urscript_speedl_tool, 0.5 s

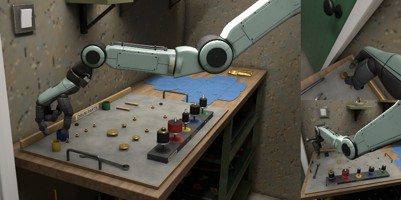R -281 436 1028, 0 100 0, -100 0 3, 18, tips 19 30 149, 20 82 150, 8 53 89, -13 48 79. Base. Camera 514, 0 31 95, 100 -1 0

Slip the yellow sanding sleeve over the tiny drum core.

speedl(in_tool([0.001, -0.003, 0.049, 0.00, 0.00, 0.00]), a=5)
rq_move(214)
set_thumb([0.000, 0.000, 0.000])
set_index([0.000, 0.000, 0.000])
set_middle([0.000, 0.000, 0.000])
set_ring([0.000, 0.000, 0.000])
set_base([0.000, 0.000, 0.000])
